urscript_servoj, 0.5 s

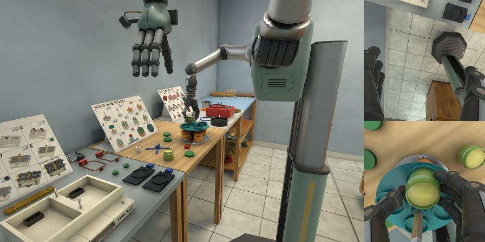R joints 102 53 -121 109 -67 -1 -88, 487 -311 133, 2 -1 -100, -62 -79 0, 49, tips 0 -36 145, 23 23 147, 0 31 147, -23 21 146. L joints 8 137 6 119 -75 47 -145, 367 423 461, 0 0 -100, 0 -100 0, 126, tips 0 76 145, 23 -74 147, 0 -74 147, -23 -74 147. Torso joints 862. Base. Camera 149 901 466, 30 -91 -27, -95 -31 -2
servoj([1.7872, 0.9272, -2.1123, 1.8951, -1.1772, -0.0181, -1.5445]) # right
rq_move(156) # right
set_thumb([0.000, -0.036, 0.145]) # right
set_index([0.023, 0.023, 0.147]) # right
set_middle([0.000, 0.031, 0.147]) # right
set_ring([-0.023, 0.021, 0.146]) # right
servoj([0.1366, 2.3839, 0.1061, 2.0832, -1.3153, 0.8175, -2.5305]) # left
rq_move(0) # left
set_thumb([0.000, 0.076, 0.145]) # left
set_index([0.023, -0.074, 0.147]) # left
set_middle([0.000, -0.074, 0.147]) # left
set_ring([-0.023, -0.074, 0.147]) # left
set_torso([0.862])
set_base([0.000, 0.000, 0.0000])

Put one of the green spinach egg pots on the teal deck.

servoj([1.7868, 0.9269, -2.1127, 1.8961, -1.1771, -0.0197, -1.5437]) # right
rq_move(142) # right
set_thumb([0.000, -0.040, 0.145]) # right
set_index([0.023, 0.027, 0.147]) # right
set_middle([0.000, 0.035, 0.147]) # right
set_ring([-0.023, 0.025, 0.147]) # right
set_base([0.000, 0.000, 0.0002])
